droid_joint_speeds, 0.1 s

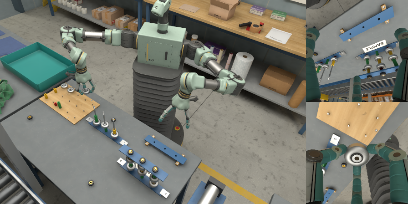R joints 107 76 -103 122 -121 110 33, 375 -386 163, 0 0 -100, -92 39 0, 44, tips 0 -30 146, 26 14 146, -26 15 146. L joints 91 43 -72 106 -126 117 91, 505 183 232, 13 -17 -98, 39 91 -11, 142, tips 0 82 147, 71 -41 147, -71 -41 147. Torso joints 352. Base. Camera 1323 220 1136, -70 -13 -70, -24 97 5

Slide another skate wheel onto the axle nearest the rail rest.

[-0.01, -0.58, 0.26, -0.27, 0.16, 0.15, 0.25, 0.79, 0.000, 0.000, 0.000, 0.000, 0.000, 0.000, 0.000, 0.000, 0.000, -0.02, 0.01, 0.00, 0.02, -0.01, -0.02, 0.01, 0.00, 0.000, 0.000, 0.000, 0.000, 0.000, 0.000, 0.000, 0.000, 0.000, 0.010, 0.000, 0.000, 0.00]
